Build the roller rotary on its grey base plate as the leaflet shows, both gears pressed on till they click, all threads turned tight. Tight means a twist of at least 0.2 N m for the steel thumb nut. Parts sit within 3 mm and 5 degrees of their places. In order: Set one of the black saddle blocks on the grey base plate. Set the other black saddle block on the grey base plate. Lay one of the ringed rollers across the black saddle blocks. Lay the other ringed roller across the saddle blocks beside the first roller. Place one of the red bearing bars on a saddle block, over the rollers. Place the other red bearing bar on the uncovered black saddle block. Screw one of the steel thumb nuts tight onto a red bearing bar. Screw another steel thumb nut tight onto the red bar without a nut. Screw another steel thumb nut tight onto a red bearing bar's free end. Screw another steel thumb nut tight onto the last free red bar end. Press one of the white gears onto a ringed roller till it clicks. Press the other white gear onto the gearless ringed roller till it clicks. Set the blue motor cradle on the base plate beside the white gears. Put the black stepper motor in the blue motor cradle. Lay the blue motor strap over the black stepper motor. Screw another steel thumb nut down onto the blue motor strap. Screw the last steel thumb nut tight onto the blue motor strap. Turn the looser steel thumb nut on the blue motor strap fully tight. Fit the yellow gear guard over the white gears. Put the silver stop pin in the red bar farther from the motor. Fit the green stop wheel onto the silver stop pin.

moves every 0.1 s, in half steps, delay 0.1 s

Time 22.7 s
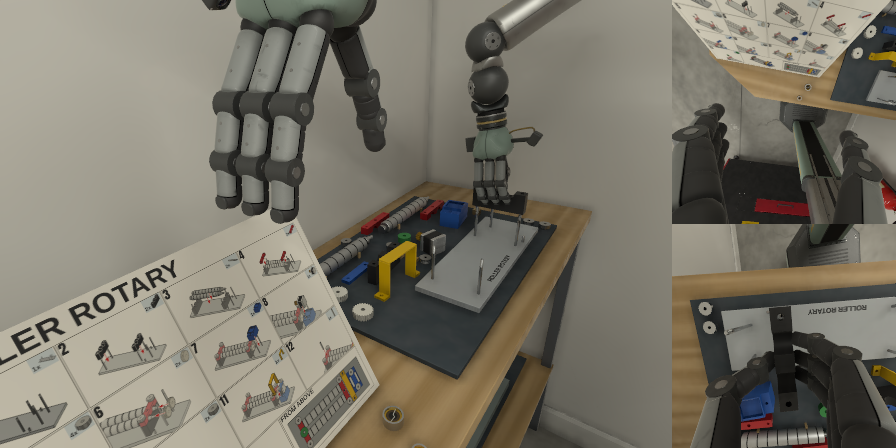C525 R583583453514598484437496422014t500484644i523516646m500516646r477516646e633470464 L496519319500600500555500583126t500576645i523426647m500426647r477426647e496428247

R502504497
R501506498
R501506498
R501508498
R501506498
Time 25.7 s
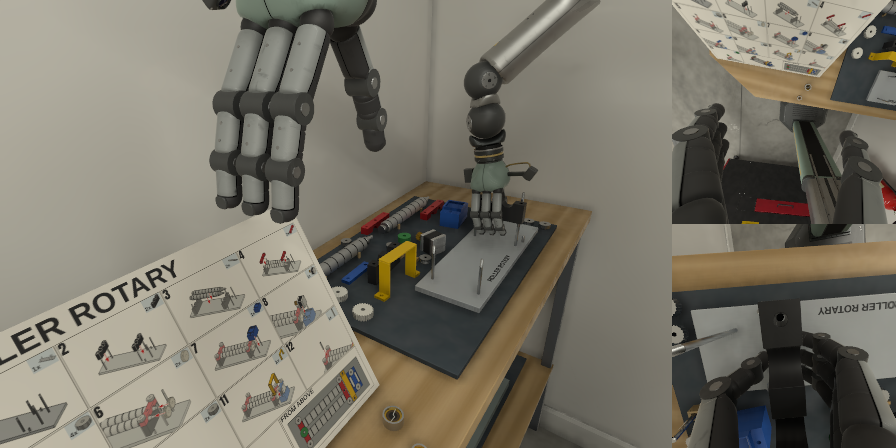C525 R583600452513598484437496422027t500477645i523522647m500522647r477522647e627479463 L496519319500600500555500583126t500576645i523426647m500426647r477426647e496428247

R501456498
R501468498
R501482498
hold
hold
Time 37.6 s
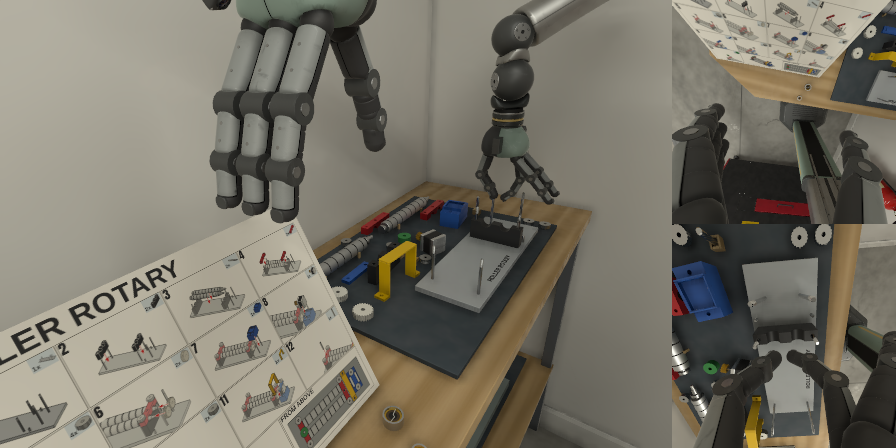C525 R583582452500600499578499438005t500488645i523603629m500511647r477603629e645472463 L496519319500600500555500583126t500576645i523426647m500426647r477426647e496428247

R504484493501500503500
R503476495
R497472494500498500500
R486470492500496500500
R470478488498490499500t500497500m500503500
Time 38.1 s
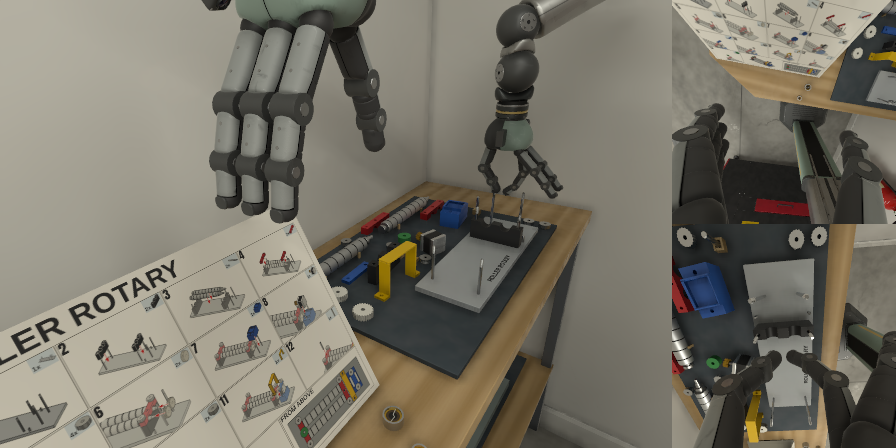C525 R584577451499600500579500438005t500488645i523603629m500510647r477603629e648471462 L496519319500600500555500583126t500576645i523426647m500426647r477426647e496428247

R454490484497480496500t500494500m500506500
R443496480497472496500t500490500m500509500
R439498478497468496500t500488500m500511500
R442498477499466497500t500488500m500512500
R445498479497466498500t500487500m500512500e426494498
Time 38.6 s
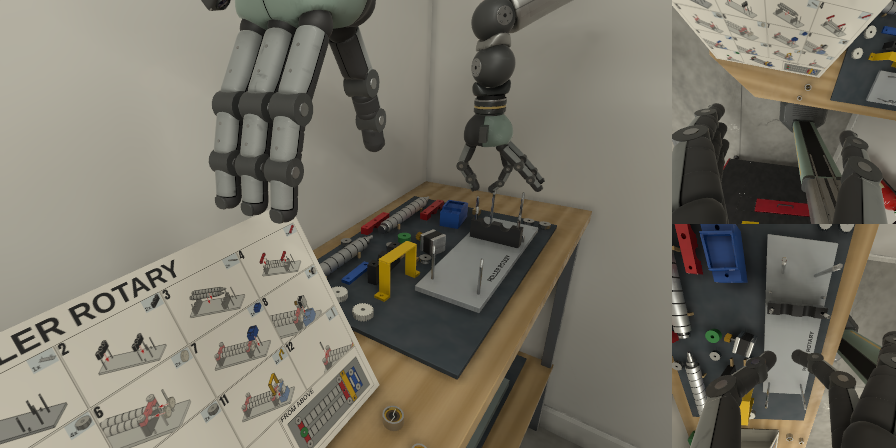C525 R571574447502600498589497455020t500480645i523603629m500518647r477603629e633470464 L496519319500600500555500583126t500576645i523426647m500426647r477426647e496428247

R445498479497464498500t500487500m500512500
R447498480497464498500t500487500m500512500
R450500479497464498500t500487500m500512500
R451500482494464499500t500487500m500512500
R451498482494464499500t500487500m500512500
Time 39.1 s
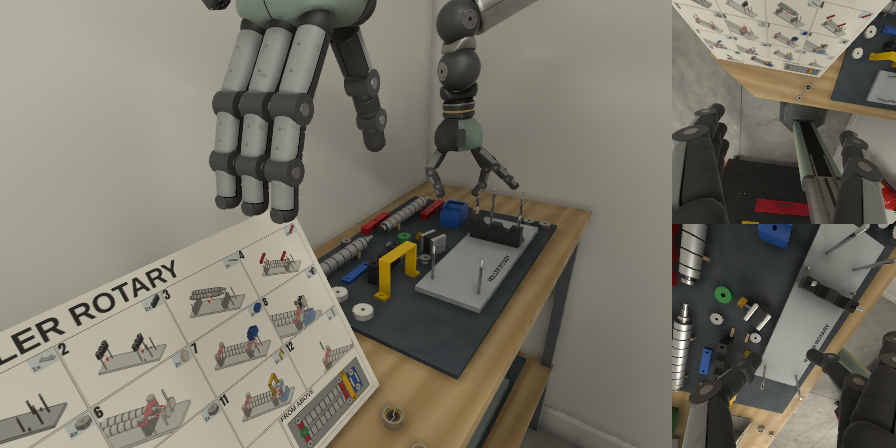C525 R556574442506600496599494487055t500463645i523603629m500536647r477603629e615470462 L496519319500600500555500583126t500576645i523426647m500426647r477426647e496428247

R452498483496464500500t500487499m500512499
R451498482496462500500t500487499m500512499
R452500483494464499500t500487500m500512500
R452502483494464499500t500487500m500512500
R452504483494464499500t500488500m500512500
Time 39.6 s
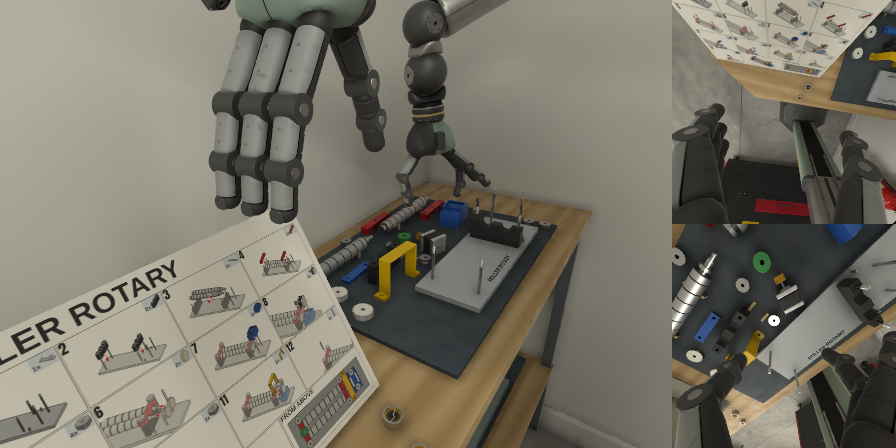C525 R542574438509599493597493522091t500445645i523603629m500553647r477603629e599469457 L496519319500600500555500583126t500576645i523426647m500426647r477426647e496428247

R453508481496464500500t500489500m500510500
R453512481496464500500m500507500
R454520484493464501500
R456526485493466501500
R462536486493466501500
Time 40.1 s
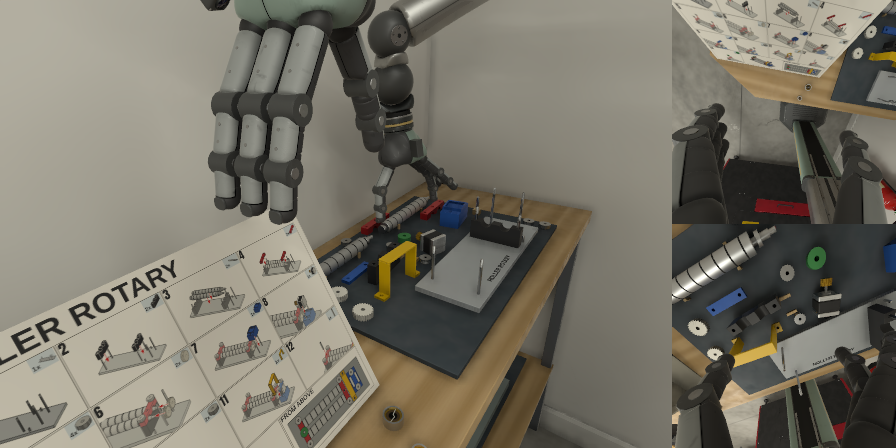C525 R529578433513599491584494554118t500432645i523603629m500567647r477603629e584471449 L496519318500600500555500583126t500576645i523426647m500426647r477426647e496428247

R468544487493466501500
R475550491493468501500
R481546494495472502500
R487542495496478503500
R491534495497484501500
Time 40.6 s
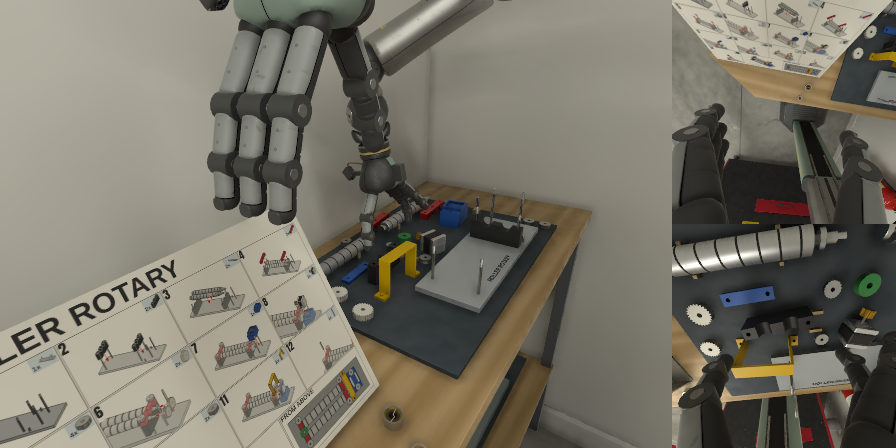C525 R520590430516598488564498576120t500430645i523603629m500568647r477603629e571478438 L495519318500600500555500583126t500576645i523426647m500426647r477426647e496428247

R495526497497490501500
R497516498497492501500
R501510498
hold
hold
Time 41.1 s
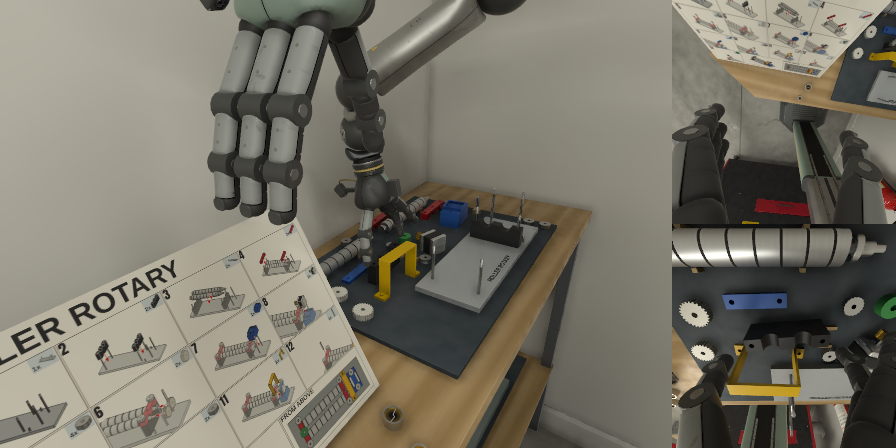C525 R518596429517598487556501583120t500430645i523603629m500568647r477603629e567483433 L496519318500600500555500583126t500576645i523426647m500426647r477426647e496428247

hold
R502498501
R502500501
R503514502
R503528504
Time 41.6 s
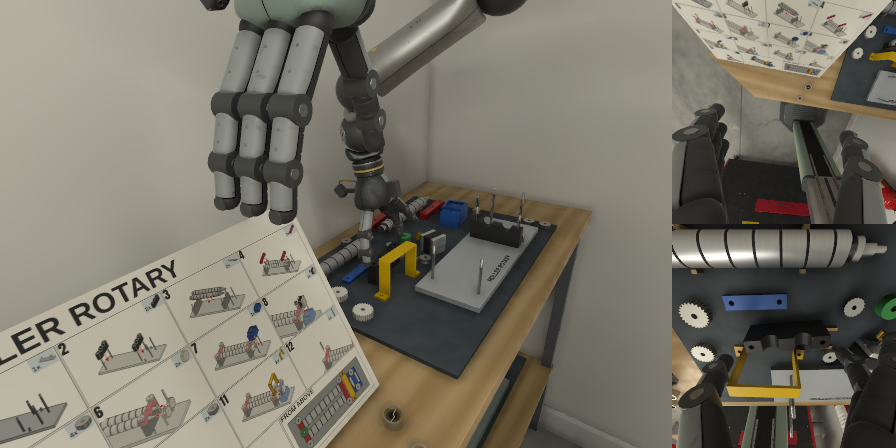C525 R518597430517598488557501582120t500430645i523603629m500568647r477603629e567483433 L496519318500600500555500583126t500576645i523426647m500426647r477426647e496428247

R503534506501500498500
R502528505t500502500m500499500
R503516504t500505500m500495500
R504504500
Rm500496500
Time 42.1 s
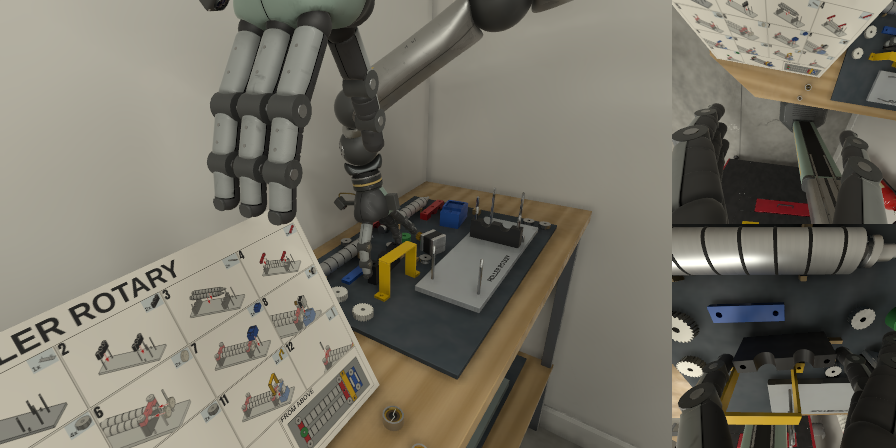C525 R518604431518598488557500582114t500433645i523603629m500565647r477603629e565489428 L495519318500600500555500583126t500576645i523426647m500426647r477426647e496428247

Rt500502500m500496500
Rt500502500m500496500
Rt500503500
Rt500501501i500499501m500496501
Rt500508502i500495504m500486502r500496504
Rt500514502i500494505m500476502r500494505
R503496499t500517502i500494505m500475501r500494505
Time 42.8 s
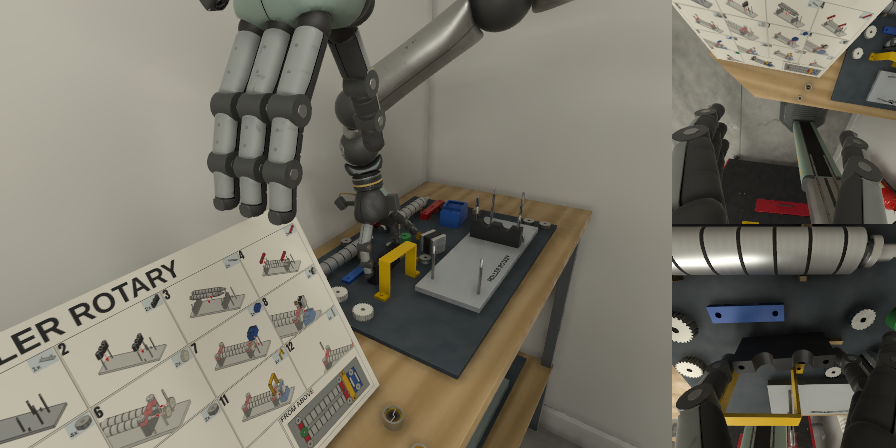C525 R518604431518598488557500582106t500436646i523600631m500560647r477601630e565489428 L496519318500600500555500583126t500576645i523426647m500426647r477426647e496428247

R503486499t500518501i500494505m500474500r500494505
R504470500i500494505r500494505
R504448500t500516501i500493505r500494505
R505428498500502500500i500493504r500494504
R512414495502516501500t500516502i500494504r500496503
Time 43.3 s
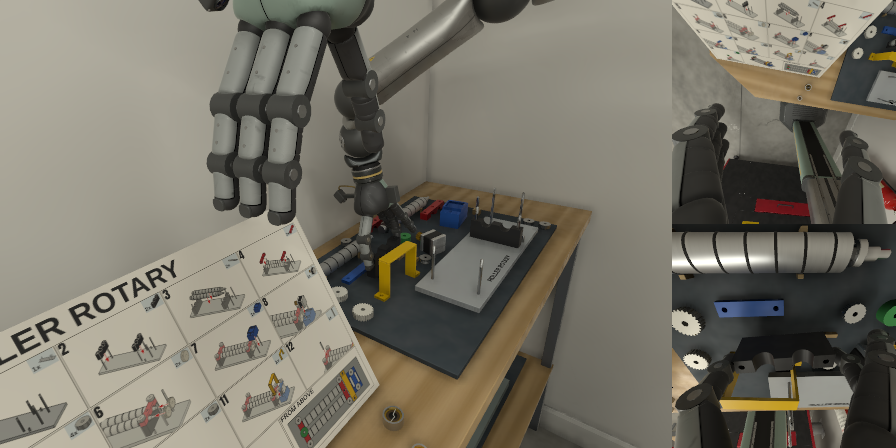C525 R518598431518598488557500582104t500438645i523593637m500559647r477593637e567484431 L495519318500600500555500583126t500576645i523426647m500426647r477426647e496428247

R521412491503532502500i500493504r500497502
R531428485505548503500i500493504r500497502
R539446478505560503500i500496502r500499501e558476553
R544466474505564503500i500497502r500499501e562492546
R543476472503566504500i500497501e562500541
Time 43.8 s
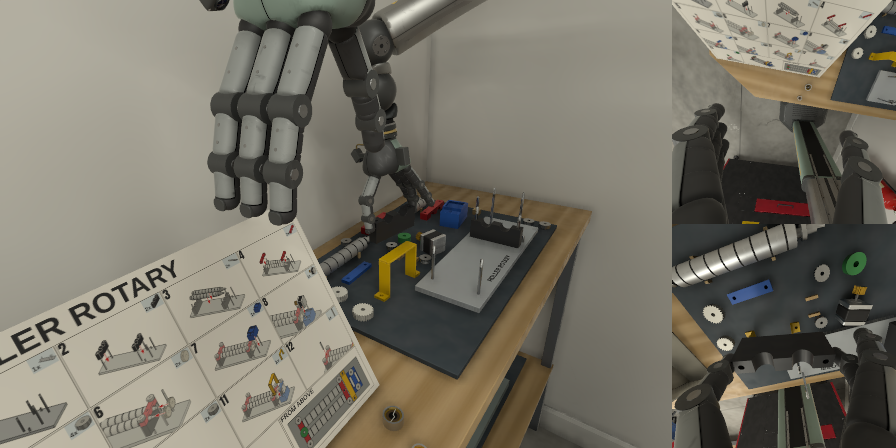C525 R524577427510599487584498554104t500437645i523583643m500559647r477589640e583472449 L496519318500600500555500583126t500576645i523426647m500426647r477426647e496428247

R546486471501568503500r500500499
R546490471499568502500
R546496471499566502500i500498501r500499500
R546498471497566501500r500495503
R549500470496566503500r500493504
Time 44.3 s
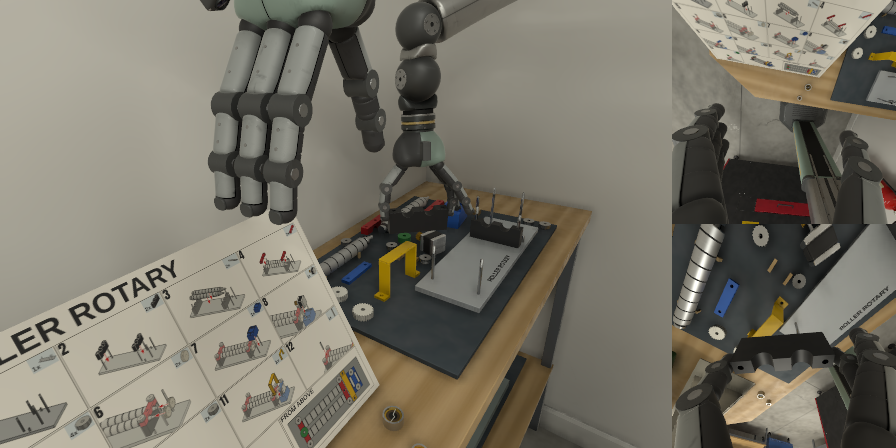C525 R535575420500599486600500501104t500437645i523579644m500558647r477587640e597475456 L496519318500600500555500583126t500576645i523426647m500426647r477426647e496428247

R552502469495566502500
R550506468493562501500
R546510471493552501500
R536516477495538502500t500518502r500498501
R522518485497522501500
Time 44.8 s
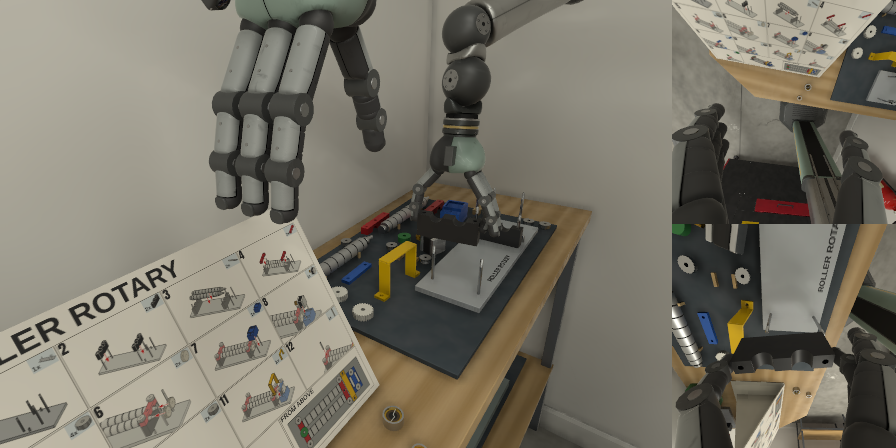C525 R548577411489598484582500443104t500437645i523578645m500558647r477581644e614481461 L496519319500600500555500583126t500576645i523426647m500426647r477426647e496428247

R511512492497510501500
hold
R501498498500500500500
hold
R503498499
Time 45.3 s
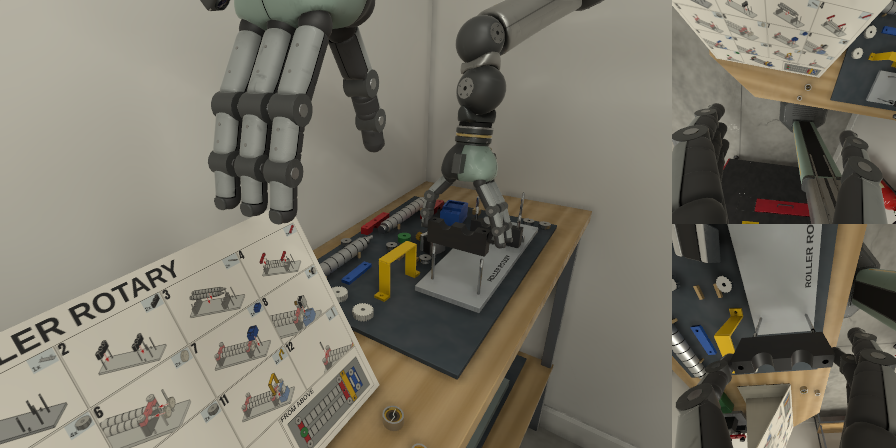C525 R550579410487598483578499438104t500437645i523578645m500558647r477579645e615483461 L496519319500600500555500583126t500576645i523426647m500426647r477426647e496428247

hold
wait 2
R503500502
hold
R503498499
hold
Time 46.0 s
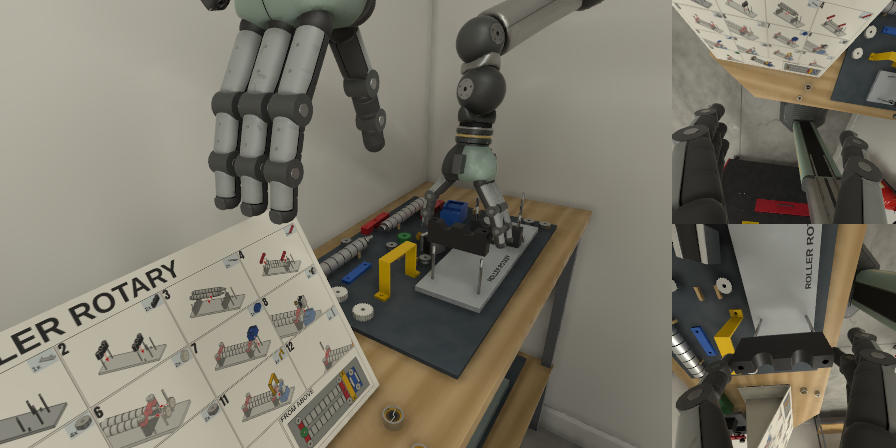C525 R550580410488598484578499438104t500437645i523578645m500558647r477579645e616483461 L496519319500600500555500583126t500576645i523426647m500426647r477426647e496428247

hold
R502500497
R501504494
R502506492
R501506494
R502506497
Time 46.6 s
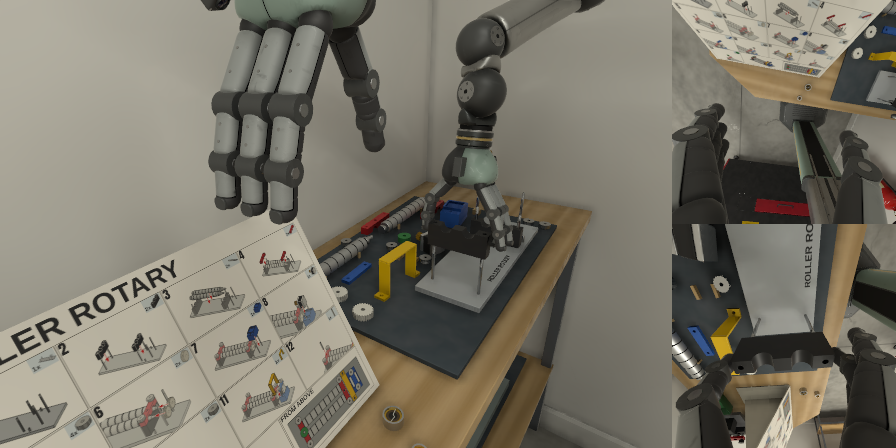C525 R550581409488598484578500438104t500437645i523578645m500558647r477579645e615484460 L496519319500600500555500583126t500576645i523426647m500426647r477426647e496428247

R501506498e492500498
R503506499e492498498
R503504499
R503504499
R503506499
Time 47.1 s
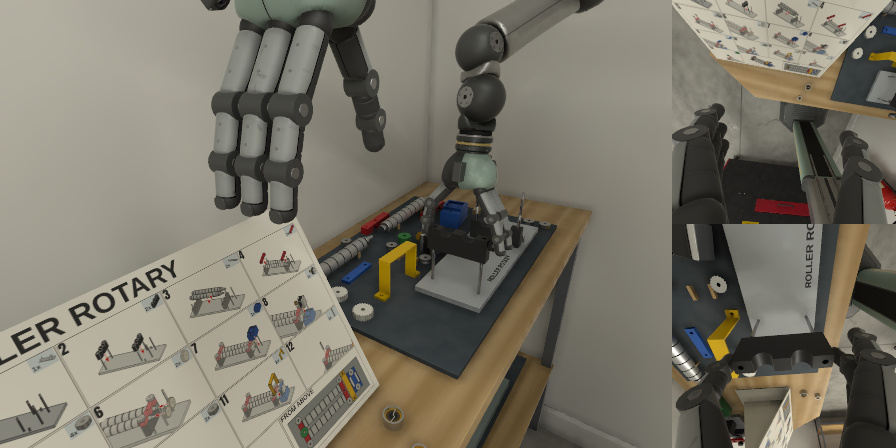C525 R550583409488598484578499438104t500437645i523578645m500558647r477579645e614484460 L496519319500600500555500583126t500576645i523426647m500426647r477426647e496428247

R501506498
R501504498
hold
hold
R503500499
R503510499
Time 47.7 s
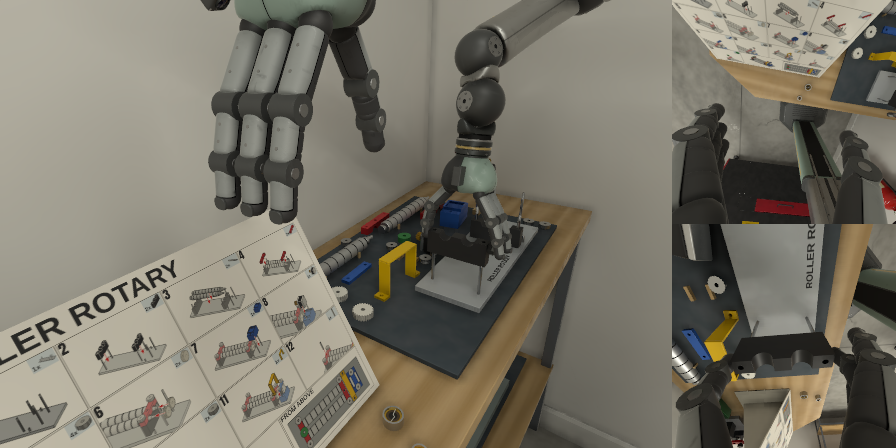C525 R550584409488598483578499438104t500437645i523578645m500558647r477579645e614485460 L496519319500600500555500583126t500576645i523426647m500426647r477426647e496428247

R503522499
R503532499
R503538499
R503542499
R501540498
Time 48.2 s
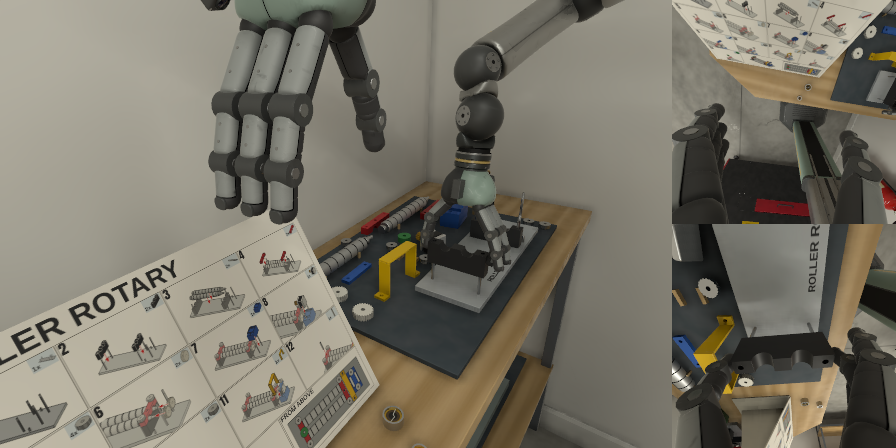C525 R550591409488598484578499438104t500437645i523578645m500558647r477579645e613488459 L496519319500600500555500583126t500576645i523426647m500426647r477426647e496428247

R501532498
R503526499
R503518499
R503512499t500513502m500482501
R503506499t500504501m500494501
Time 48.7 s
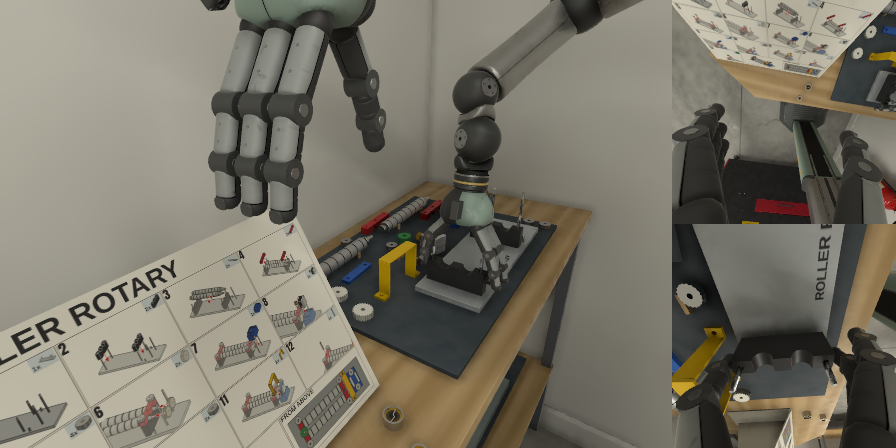C525 R550600409488598483578499438104t500437645i523578645m500558647r477579645e612493457 L496519319500600500555500583126t500576645i523426647m500426647r477426647e496428247

Rt500499500m500501500
R503500499
Rt500499500
Rm500500501
Rt500497501m500503501
hold
R501496498i500504498m500503500r500504498
R501482498t500499500i500514492m500503500r500513492
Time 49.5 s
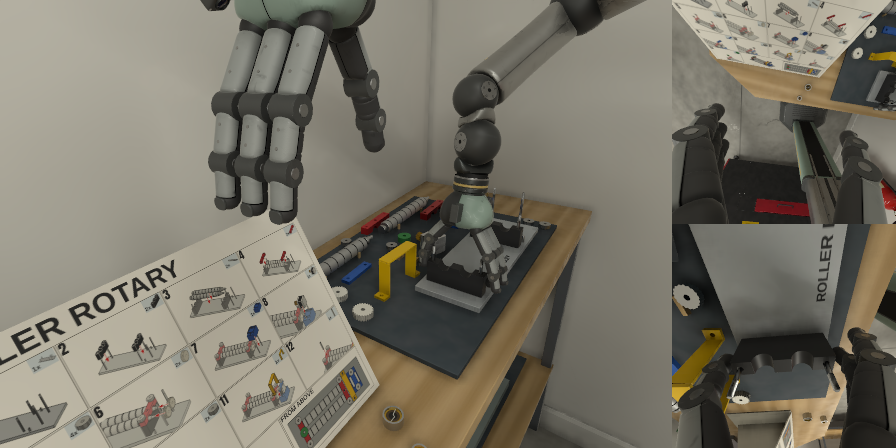C525 R550601409488598484578499438114t500432645i523578645m500563648r477579645e612494457 L496519319500600500555500583126t500576645i523426647m500426647r477426647e496428247

R501462498t500500499m500503499r500514492
R499442502500502500500i500514492r500513491
R495430504501506498500i500513491r500512491e499462511
R490444506499514497500i500510492r500509493e490468506
R485468506497518496500i500507494
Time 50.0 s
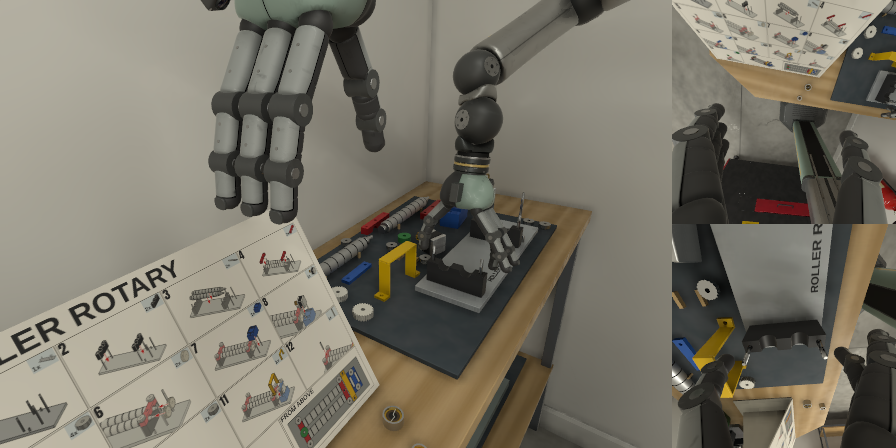C525 R549590409487598484577500436117t500432645i523596635m500566647r477595635e613488459 L496519319500600500555500583126t500576645i523426647m500426647r477426647e496428247

R489488503499514497500r500503497
Ri500504496
R500498500r500501499
Rr500504496
R503498499i500502498r500502498
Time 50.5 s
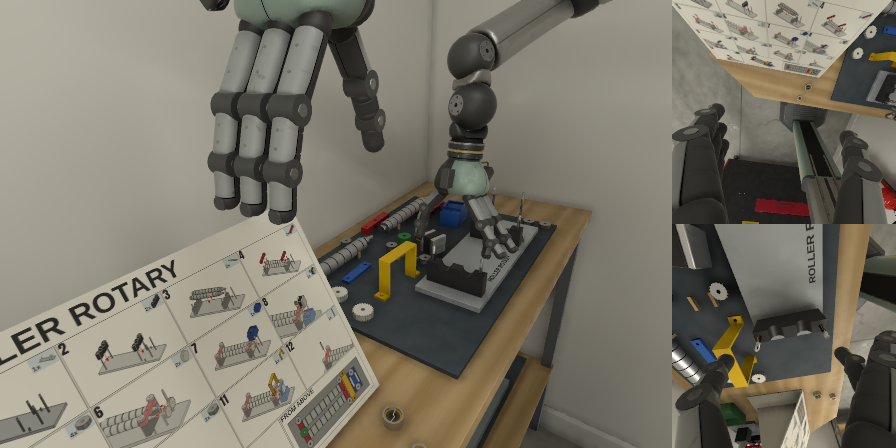C525 R547586410488598485571498429117t500432645i523600632m500567647r477600632e612486459 L496519319500600500555500583126t500576645i523426647m500426647r477426647e496428247

Rt500499500i500499500m500501500r500498501
Rt500496501i500491507m500504501r500489508
Rt500494501i500486510m500506500r500483511
Rt500494500i500481510m500506500r500485509
Ri500487506
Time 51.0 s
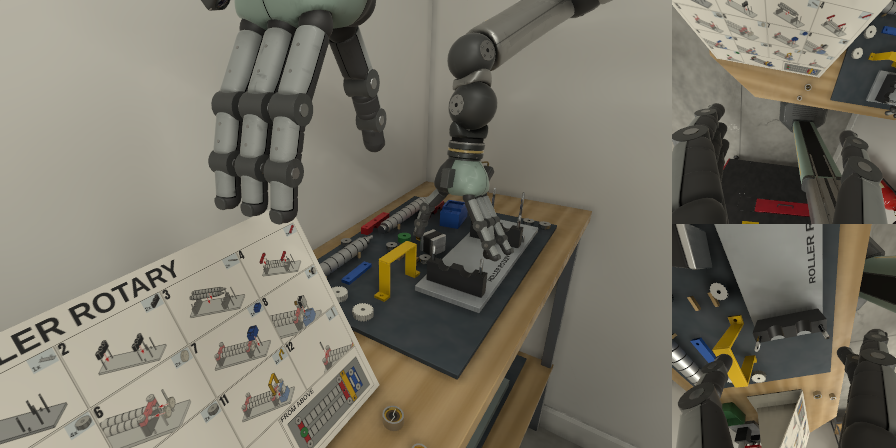C525 R547586410488598485571498429126t500427645i523587641m500572647r477583643e612486459 L496519319500600500555500583126t500576645i523426647m500426647r477426647e496428247

Ri500491504
Ri500496501
Rr500504497
R500498500500502500500t500502500i500496500m500498500r500498498
R491492504499512497500t500506500i500494500m500494500r500495498
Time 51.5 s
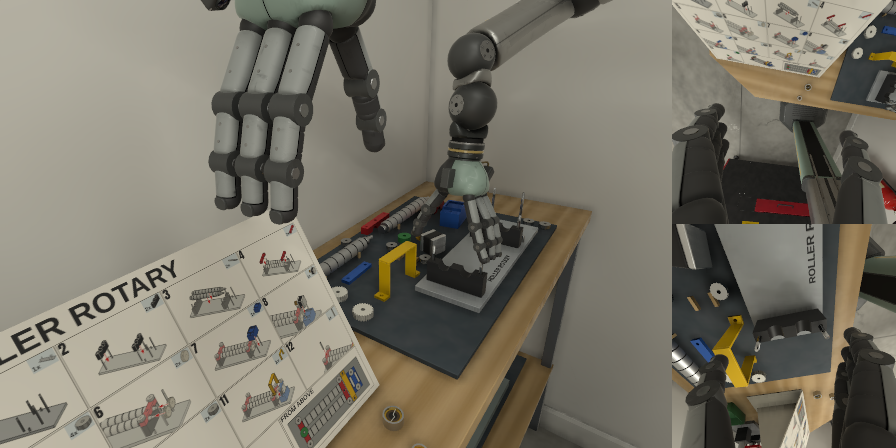C525 R547586410488598485570498429126t500425645i523574647m500574647r477574648e612486459 L496519318500600500555500583126t500576645i523426647m500426647r477426647e496428247

R481486510497524496500t500509500i500492500m500491500r500491498
R468482516498540495500t500510500i500490500m500490500r500492498
R459484521498556492500t500510500i500490500m500490500r500491499
R452486521498564492500t500508500i500489500m500490500r500491500
R452490524499568490500t500507500i500489500m500489500r500490500
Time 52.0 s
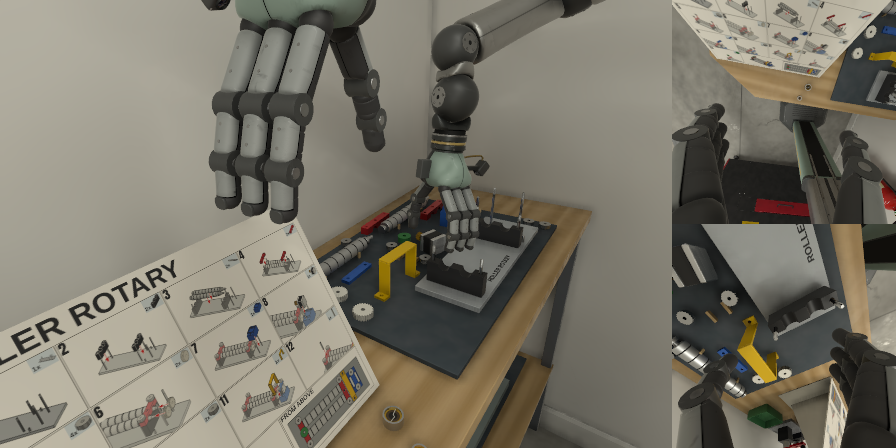C525 R539582414488598487541493409106t500437645i523561647m500561647r477561647e608485458 L496519319500600500555500583126t500576645i523426647m500426647r477426647e496428247

R453492522498568492500t500506500i500489500m500489500r500489500
R453494522498570492500t500506500i500489500m500489500r500488500e459500484
R456496521497570494500t500507500i500489500m500489500r500488500
R457496520498570495500t500508500i500488500m500489500r500488500
R462498520498570495500t500509500i500488500m500489500r500489500
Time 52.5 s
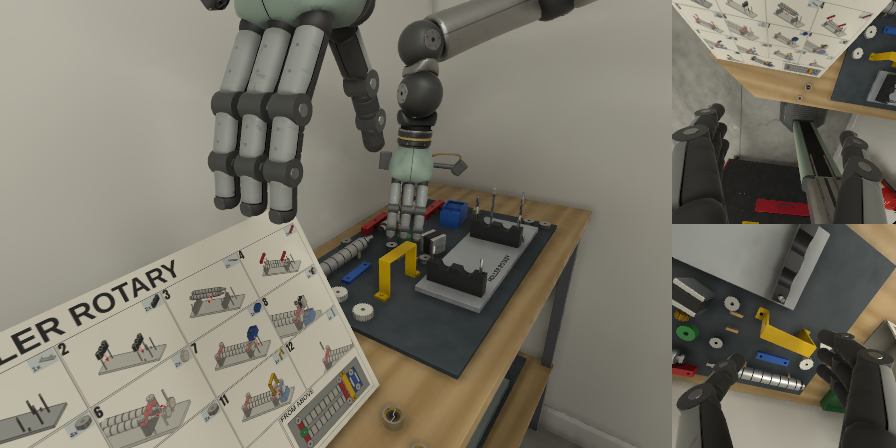C525 R526581421489599492478489403081t500445646i523544647m500544647r477544647e598486454 L496519318500600500555500583126t500576645i523426647m500426647r477426647e496428247

R459498521497570496500t500509500i500488500m500489500r500488500
R459500521497570496500t500510499i500489500m500488500r500488500
R460500519497568496500t500510500i500495500m500495500r500495500
R459500521499570497500t500510500i500495500m500494500r500495500
R459502521498570499500t500510500
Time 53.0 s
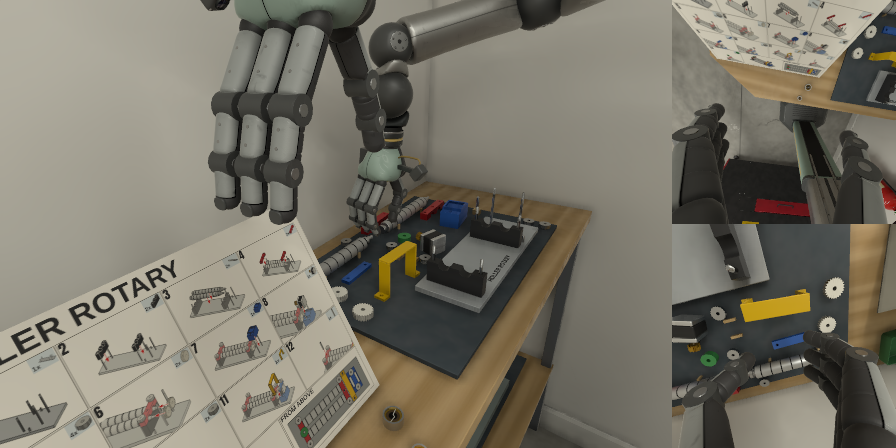C525 R512581427489599498419490443054t500459645i523530647m500530647r477530647e588490448 L496519318500600500555500583126t500576645i523426647m500426647r477426647e496428247

R462506520498570499500t500511500
R461510522498570499500t500502499i500498499m500497499r500497499
R459516521499570502500t500506498i500496499m500496499r500496499
R459522521499570502500t500503500i500500499m500500499r500499500e458510461
R465532517499570502500t500503500i500499500m500499500
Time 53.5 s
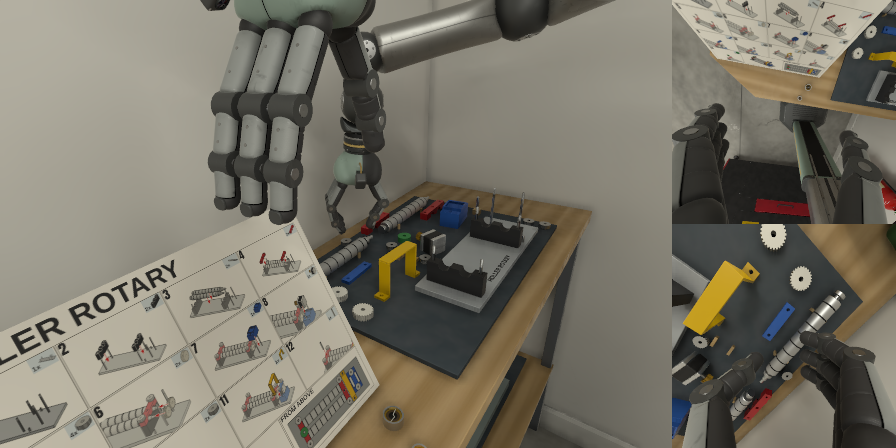C525 R501585433490599502401490505040t500468644i523526646m500526646r477526646e578494439 L496519318500600500555500583126t500576645i523426647m500426647r477426647e496428247

R469540515499568502500t500508499i500497500m500498500r500497500
R478550511498564503500t500502500i500501500m500501500r500501500
R481552510500560504500
R489544508501544503500
R493530505501528503500
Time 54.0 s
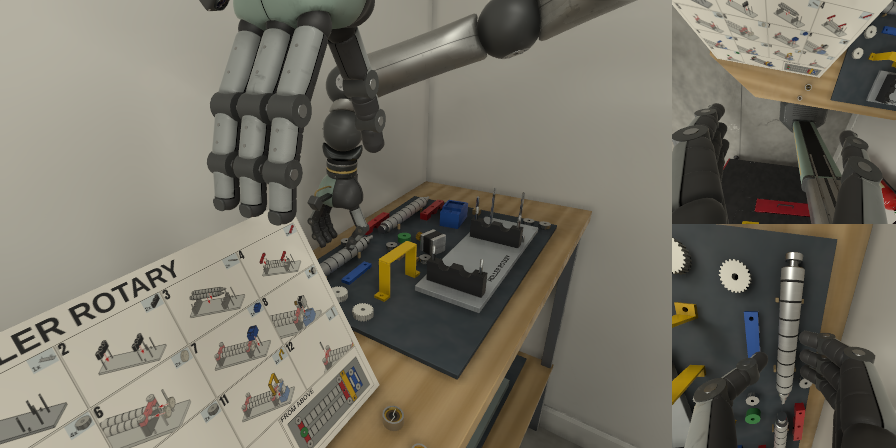C525 R494598437491599506418489557037t500472645i523527646m500527646r477527646e569500427 L496519318500600500555500583126t500576645i523426647m500426647r477426647e496428247

R499514502501514503500
hold
hold
hold
R504498500
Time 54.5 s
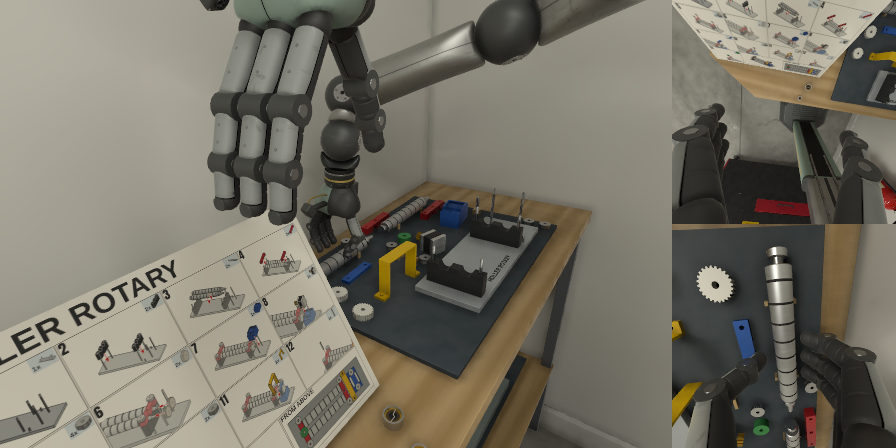C525 R493600437490599507422488562038t500471645i523527646m500527646r477527646e569501425 L496519318500600500555500583126t500576645i523426647m500426647r477426647e496428247

hold
R502508501
R503524504
R503536504502500501500
R502538505
R503528504t500503500i500498500m500497500r500497500
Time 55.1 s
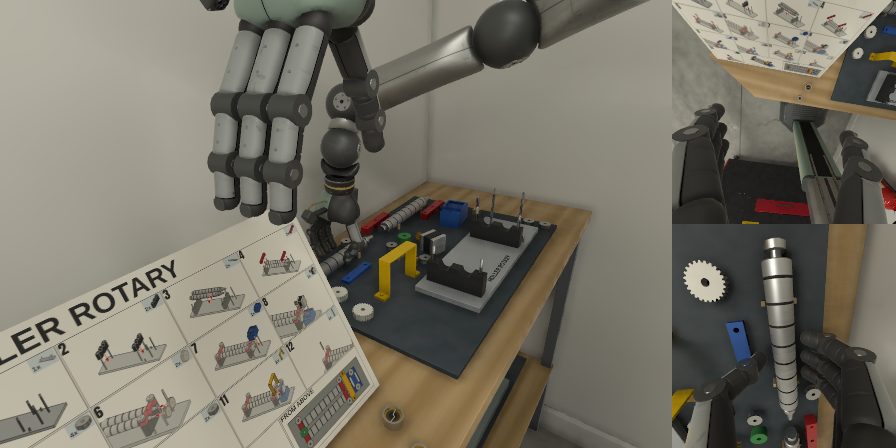C525 R492606438490599508422487562038t500471645i523527646m500527646r477527646e565504419 L496519318500600500555500583126t500576645i523426647m500426647r477426647e496428247

Rt500504500i500496500m500496500r500495500
Rt500504500
Rt500504500i500496500m500496500r500495500
Rt500504500i500496500m500496500r500496500
Rt500504500m500496500
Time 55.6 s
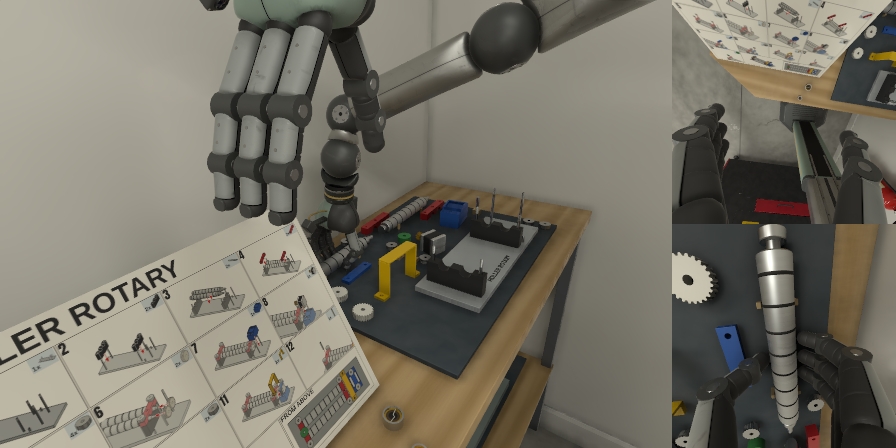C525 R492609438490599508422487562030t500475645i523523646m500522646r477522646e564504416 L496519318500600500555500583126t500576645i523426647m500426647r477426647e496428247

Rt500502499i500501500m500500501r500499499
Rt500513496i500495499m500495499r500494498
Rt500524490i500489497m500489496r500488496
Rt500529486i500485495m500485494r500484494
R504490500
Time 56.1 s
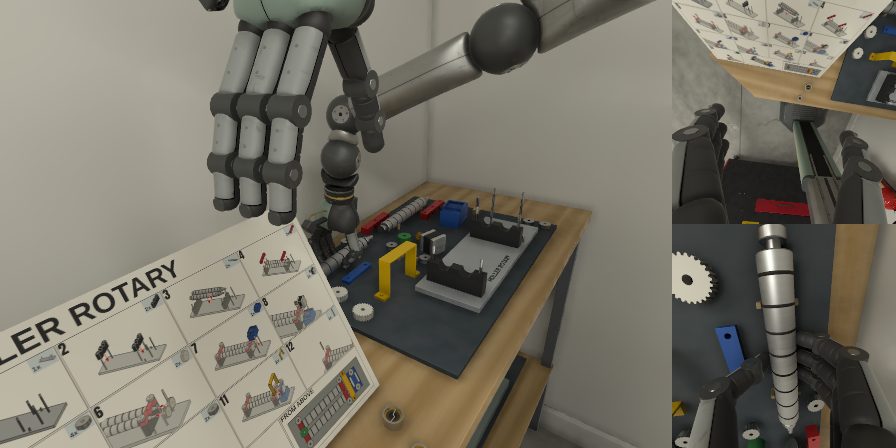C525 R492609438490599508422487562024t500478644i523520646m500520646r477520646e564504416 L495519318500600500555500583126t500576645i523426647m500426647r477426647e496428247

R504476500t500528486i500485495m500484494r500483494
R509456500t500528487
R519436499
R534416496498500499500
R551404494497500496500e545466571
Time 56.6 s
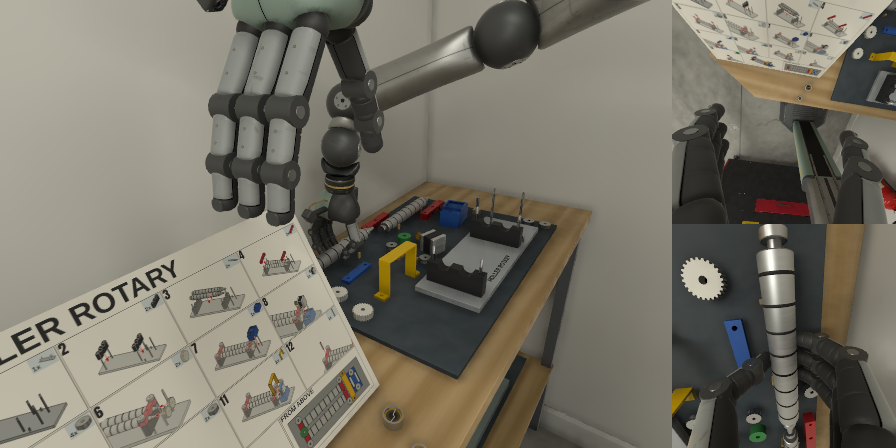C525 R493601438490599508422487562024t500479644i523520646m500520646r477520646e570502426 L495520318500600500555500583126t500576645i523426647m500426647r477426647e496428247

R570406493e555462574
R586422489497500496500e562456574
R601446488496500495500e565450568
R612468484496500495500e570444564
R616486485494500494500e567446553
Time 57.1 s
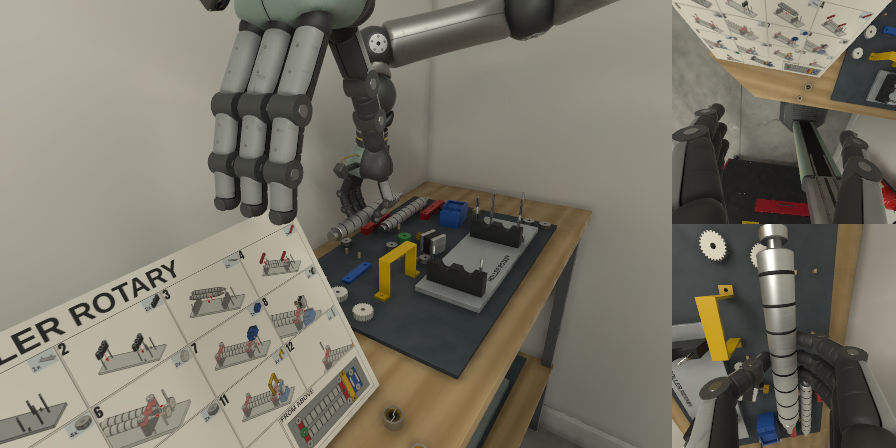C525 R516580436493600507422490562024t500479644i523520646m500520646r477520646e591489450 L496519318500600500555500583126t500576645i523426647m500426647r477426647e496428247

R621494485494500494500e571464544
R621496485496500495500e576482536
R621500485496500495500e575478530
R616504485496500495500e571480524
R614514484496500495500
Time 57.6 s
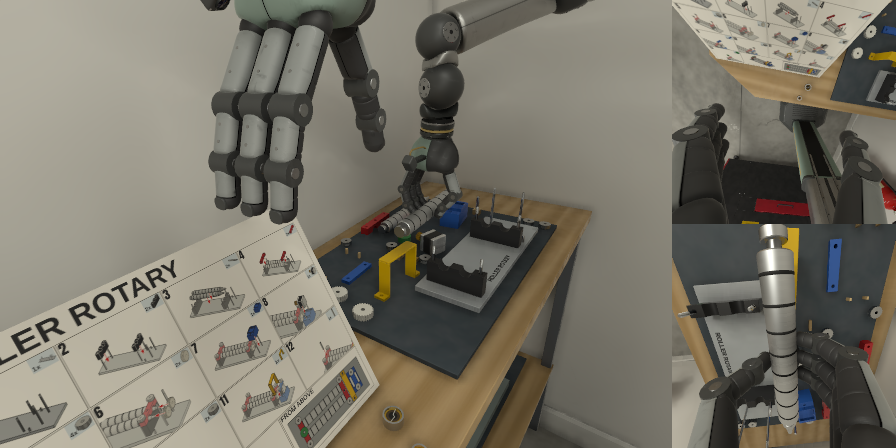C525 R547580432496600503422495562024t500479644i523520646m500520646r477520646e613482460 L496519319500600500555500583126t500576645i523426647m500426647r477426647e496428247

R602530486496500495500
R586548489
R560550490497500496500
R538540494
R517524498
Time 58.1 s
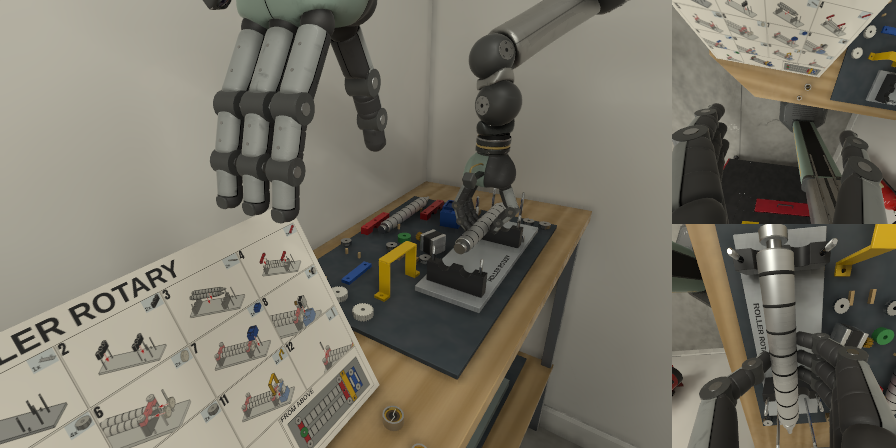C525 R570590429499600500422499562024t500479644i523520646m500520646r477520646e626486461 L496519319500600500555500583126t500576645i523426647m500426647r477426647e496428247

R505508498
hold
hold
hold
hold
hold
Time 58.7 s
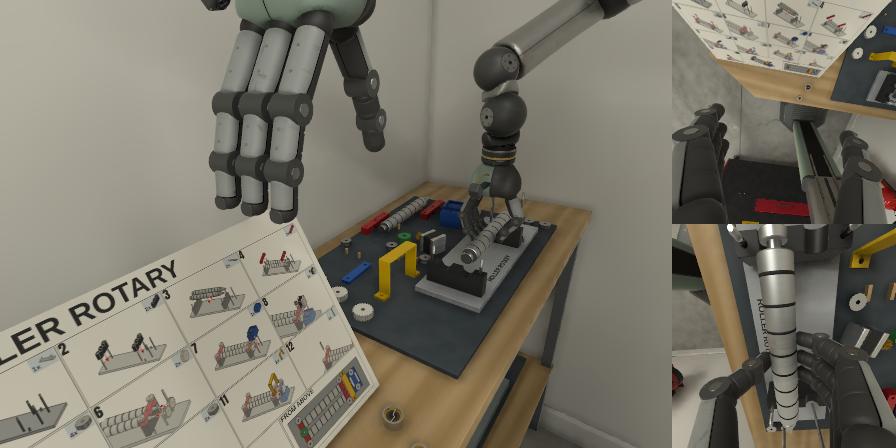C525 R571593429500600500422500562024t500479644i523520646m500520646r477520646e627487461 L496519319500600500555500583126t500576645i523426647m500426647r477426647e496428247

R499496497
hold
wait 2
R502498497
R503502495
R502504492
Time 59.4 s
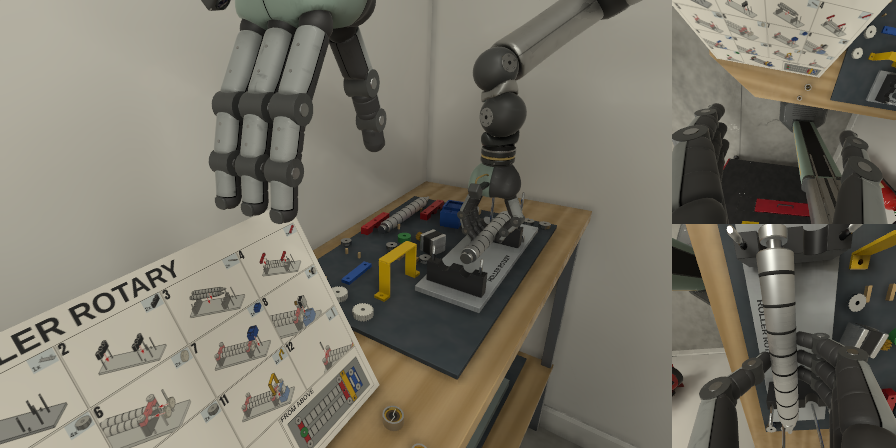C525 R571593428500600500422500562024t500479644i523520646m500520646r477520646e627488461 L496519319500600500555500583126t500576645i523426647m500426647r477426647e496428247

R502504492502498501500
R500504496
R501504498
R503502499
R504504497i500484494
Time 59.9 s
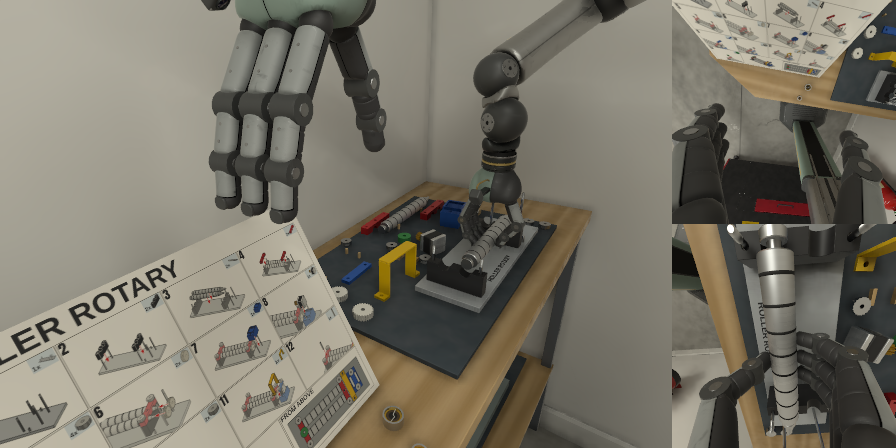C525 R570595427499600501421499562024t500479644i523520646m500520646r477520646e626489461 L496519319500600500555500583126t500576645i523426647m500426647r477426647e496428247

R503506499
R501508498
R501508498
R501506498
R501502498
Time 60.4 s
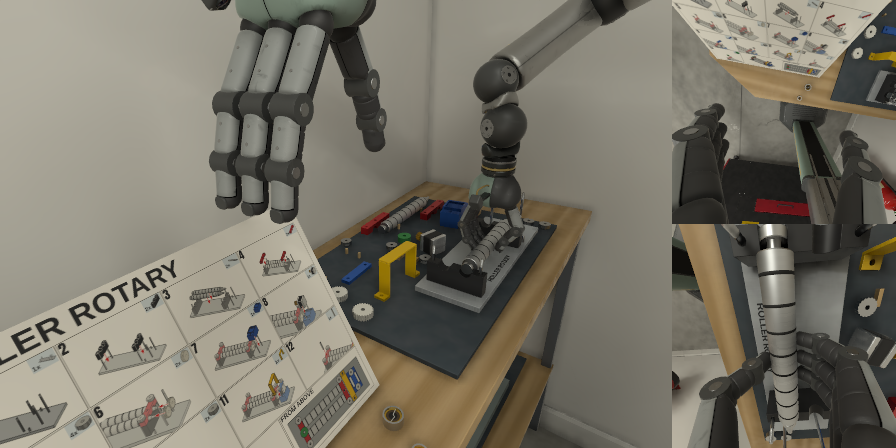C525 R571598427500600501421499562024t500479644i523520646m500520646r477520646e626490460 L496519319500600500555500583126t500576645i523426647m500426647r477426647e496428247

hold
hold
R501496498
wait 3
R503498499t500518493i500489497m500490497r500489497
Rt500504498i500497499m500498499r500497499
Rt500499500i500501500m500501500r500501500
hold
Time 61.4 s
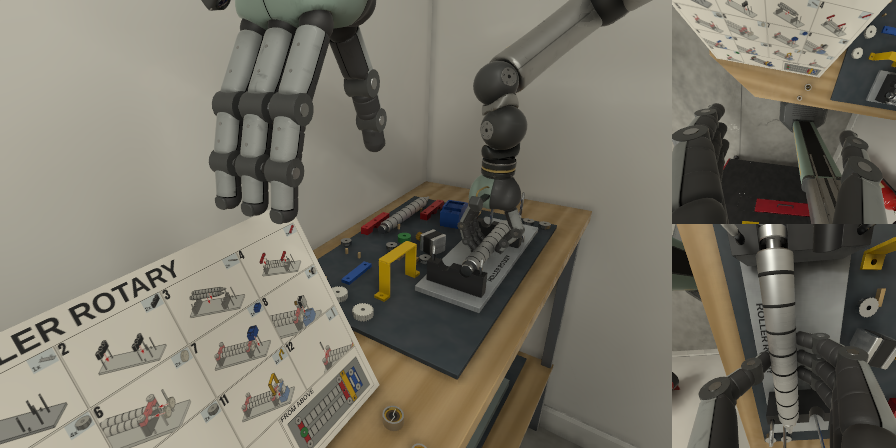C525 R571598427499600501421499562026t500477644i523521646m500521646r477521646e626490460 L496519319500600500555500583126t500576645i523426647m500426647r477426647e496428247

Rt500500499i500501500m500501500r500501500
R501500498t500499500i500501500m500501500r500501500
Rt500498500i500503500m500503500r500503500
Rt500497500
hold
